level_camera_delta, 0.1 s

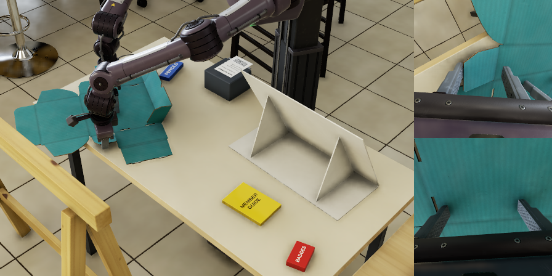R -314 1225 1649, -1 100 0, 31 0 -95, 109. L -318 1207 1439, -13 91 38, -28 -41 87, 61. Base. Camera 1240, 0 65 76, 100 0 0

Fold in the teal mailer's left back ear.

R507515502502500499501 L499482505520500507483 B500500500
